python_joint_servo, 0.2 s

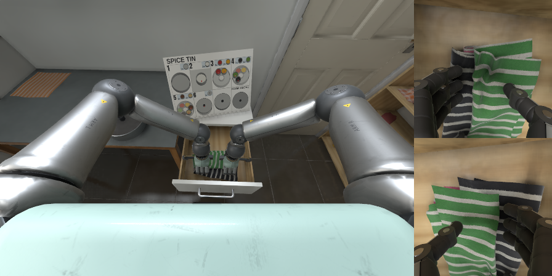R joints 81 23 -126 107 -53 -24 -8, 405 -119 634, 8 0 -100, -100 3 -8, 59, tips 0 -39 145, 23 37 146, 0 38 146, -23 37 146. L joints 82 7 -126 98 -55 -17 -2, 408 24 635, 6 0 -100, 100 -3 6, 59, tips 0 39 145, 23 -38 146, 0 -37 147, -23 -37 147. Torso joints 663. Base. Head 0 58. Camera 124 -1 1375, 53 0 -85, 0 -100 0
right.servo_j([1.414, 0.409, -2.197, 1.869, -0.924, -0.413, -0.148])
right.gripper.move(0.059)
right.move_thumb(0.000, -0.039, 0.145)
right.move_index(0.023, 0.037, 0.146)
right.move_middle(0.000, 0.038, 0.146)
right.move_ring(-0.023, 0.037, 0.146)
left.servo_j([1.428, 0.123, -2.192, 1.712, -0.952, -0.289, -0.040])
left.gripper.move(0.059)
left.move_thumb(0.000, 0.039, 0.145)
left.move_index(0.023, -0.038, 0.146)
left.move_middle(0.000, -0.037, 0.147)
left.move_ring(-0.023, -0.037, 0.147)
torso.move(0.663)
base.move(0.000, 0.000, 0.000)
head.move(0.000, 1.012)

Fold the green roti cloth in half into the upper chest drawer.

right.servo_j([1.415, 0.410, -2.196, 1.878, -0.928, -0.418, -0.140])
right.gripper.move(0.060)
right.move_thumb(0.000, -0.040, 0.145)
right.move_index(0.023, 0.038, 0.146)
right.move_ring(-0.023, 0.038, 0.146)
left.servo_j([1.427, 0.122, -2.191, 1.719, -0.955, -0.294, -0.032])
left.gripper.move(0.060)
left.move_middle(0.000, -0.038, 0.147)
left.move_ring(-0.023, -0.038, 0.147)
head.move(0.002, 1.012)
